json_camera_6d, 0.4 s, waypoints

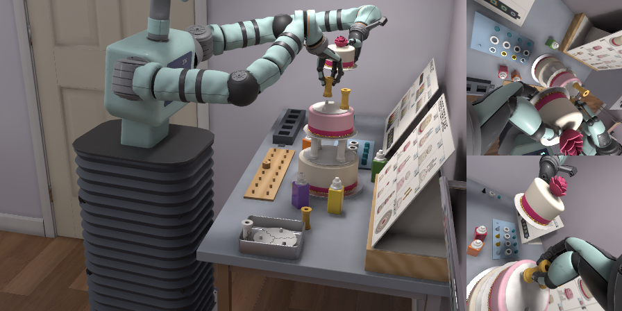R 279 -217 1786, 0 92 38, 91 -16 38, 13, tips 13 25 104, 18 49 105, 3 52 105. L 352 -317 1905, -57 27 -78, 3 -94 -35, 54, tips 13 -8 104, 17 -75 107, 3 -75 105. Base. Camera 813, 0 -92 -39
{"right": {"position": [0.279, -0.217, 1.786], "rotation": [-0.415, -0.349, 0.840, 0.910, -0.157, 0.384], "gripper": 0.013, "thumb": [0.013, 0.025, 0.104], "index": [0.018, 0.049, 0.105], "middle": [0.003, 0.052, 0.105]}, "left": {"position": [0.352, -0.317, 1.905], "rotation": [0.822, 0.217, -0.526, 0.027, -0.938, -0.345], "gripper": 0.054, "thumb": [0.013, -0.008, 0.104], "index": [0.017, -0.075, 0.107], "middle": [0.003, -0.075, 0.105]}, "base": [0.000, 0.000, 0.000]}

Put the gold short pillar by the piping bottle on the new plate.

{"right": {"position": [0.278, -0.214, 1.794], "rotation": [-0.431, -0.347, 0.833, 0.902, -0.169, 0.396], "gripper": 0.000, "thumb": [0.013, 0.034, 0.102], "index": [0.017, 0.043, 0.103], "middle": [0.003, 0.048, 0.104]}, "left": {"position": [0.351, -0.317, 1.904], "rotation": [0.822, 0.218, -0.526, 0.028, -0.939, -0.344], "gripper": 0.040, "thumb": [0.014, -0.035, 0.099], "index": [0.017, -0.060, 0.107], "middle": [0.003, -0.060, 0.102]}, "base": [0.000, 0.000, 0.000]}
